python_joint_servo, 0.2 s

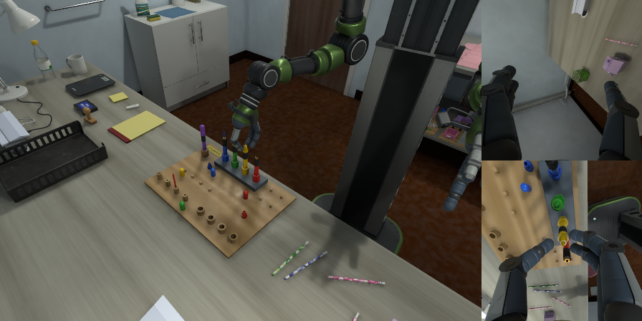R joints 21 -17 111 8 -54 167, 401 -334 159, 0 -1 -100, -98 19 0, 23, tips 0 -20 145, 12 20 147, -12 19 147. L joints 0 -3 132 0 -110 0, 546 222 406, 86 0 -51, -51 0 -86, 126, tips 0 75 145, 12 -74 147, -12 -74 147. Torso joints 777. Base. Camera 1047 142 775, -60 -46 -65, -60 80 -1
right.servo_j([0.372, -0.303, 1.932, 0.138, -0.939, 2.917])
right.gripper.move(0.023)
right.move_thumb(0.000, -0.020, 0.145)
right.move_index(0.012, 0.020, 0.147)
right.move_middle(-0.012, 0.019, 0.147)
left.servo_j([0.005, -0.047, 2.306, 0.001, -1.923, -0.003])
left.gripper.move(0.126)
left.move_thumb(0.000, 0.075, 0.145)
left.move_index(0.012, -0.074, 0.147)
left.move_middle(-0.012, -0.074, 0.147)
torso.move(0.777)
base.move(0.000, 0.000, 0.000)

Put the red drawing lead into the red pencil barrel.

right.servo_j([0.392, -0.263, 1.997, 0.162, -1.052, 2.883])
